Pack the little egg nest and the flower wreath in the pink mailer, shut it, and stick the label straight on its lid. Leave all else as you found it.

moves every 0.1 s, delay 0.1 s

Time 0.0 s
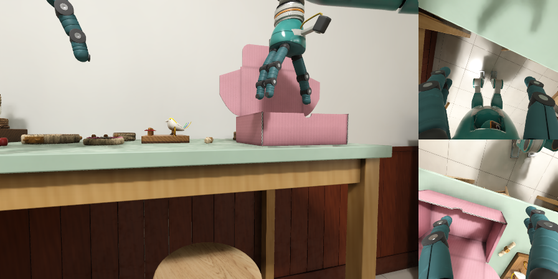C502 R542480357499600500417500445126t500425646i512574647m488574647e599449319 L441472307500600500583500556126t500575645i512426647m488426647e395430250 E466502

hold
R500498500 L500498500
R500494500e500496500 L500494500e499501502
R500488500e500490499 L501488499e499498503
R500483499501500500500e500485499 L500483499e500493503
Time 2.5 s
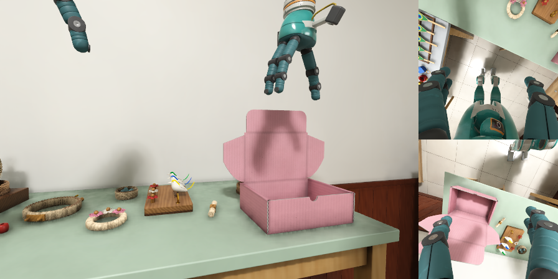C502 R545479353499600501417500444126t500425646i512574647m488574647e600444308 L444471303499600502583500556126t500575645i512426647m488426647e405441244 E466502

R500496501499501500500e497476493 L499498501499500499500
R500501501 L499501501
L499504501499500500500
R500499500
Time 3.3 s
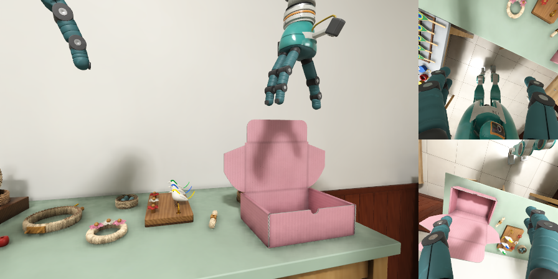C502 R545484352499600500417499445126t500425646i512574647m488574647e600439304 L444477303500600500583500556126t500575645i512426647m488426647e407443242 E466502

B513500525
R499499502500500499500 B521500540
R497500503 B528501553
B533501562
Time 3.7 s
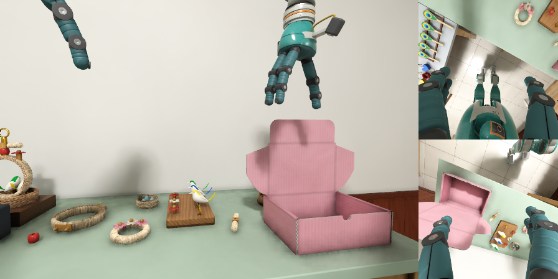C502 R545483353499600501417500445126t500425646i512574647m488574647e602439301 L444476303500600500583500556126t500575645i512426647m488426647e408443243 E466502

B536501568
B536502569
B535502567
R500499499 B532501561
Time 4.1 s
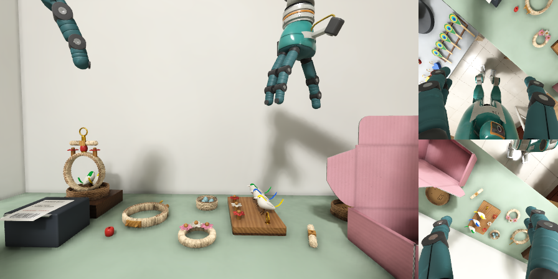C503 R545484353500600500417500445126t500425646i512574647m488574647e599439304 L444476303500600500583500556126t500575645i512426647m488426647e407443242 E466502

B527501552
B520501540
B513500525
B505500510
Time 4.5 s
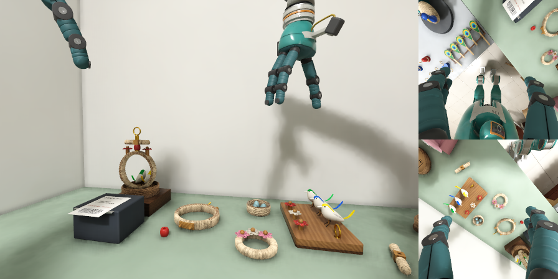C503 R545484353500600500417500445126t500425646i512574647m488574647e601439302 L444476303500600500583500556126t500575645i512426647m488426647e408442242 E466502

hold
hold
hold
hold
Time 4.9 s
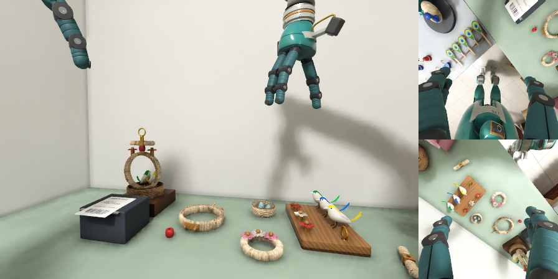C502 R545483352500600501417500445126t500425646i512574647m488574647e599439304 L444476303500600500583500556126t500575645i512426647m488426647e406443242 E466502

hold
hold
hold
R504501500504504504500t500504500i500496500m500496500 L496504498500495489500t500496500i500504500m500504500e487501488
